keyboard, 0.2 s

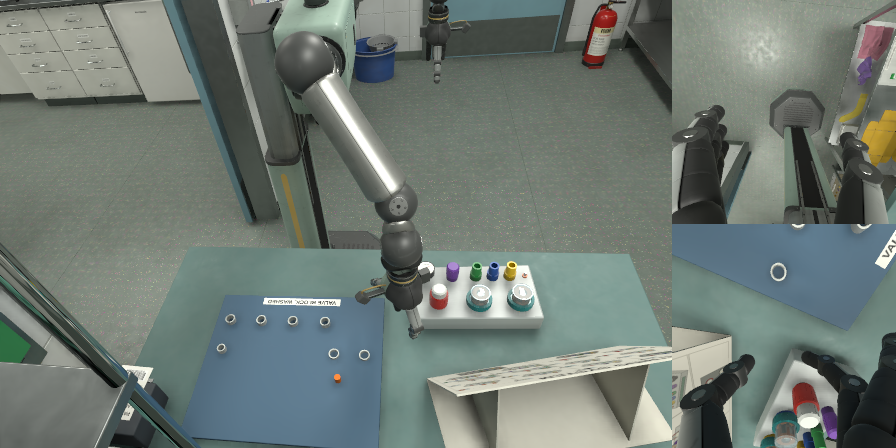R 45 838 533, 1 100 2, -36 -1 93, 54, tips 0 -43 145, 23 102 129, 0 28 147, -23 102 129. L 238 710 1370, 0 100 0, -12 0 -99, 126, tips 0 76 145, 23 -74 147, 0 -74 147, -23 -74 147. Base. Camera 945, -9 71 70, 99 12 0

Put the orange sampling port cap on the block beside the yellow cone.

R> a46 f13 s27 q7 x14 thumb 0 6 0
